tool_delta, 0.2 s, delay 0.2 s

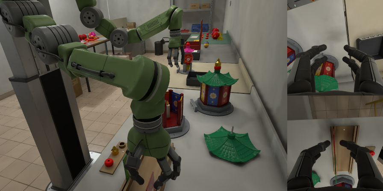R -5 371 316, 0 100 1, -94 0 34, 23, tips 18 -20 147, 18 20 146, -18 51 146, -18 -51 147. L 170 291 1003, 6 100 -4, 56 0 83, 44, tips 18 30 147, 18 -30 146, -18 -30 147, -18 30 147. Base. Camera 473, -3 43 90, 100 6 0

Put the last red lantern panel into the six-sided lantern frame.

R499500500500500500497t500505500i500495500m500500501r500500500 L500500500500500500501i500500500m500500499r500500500 B500500500
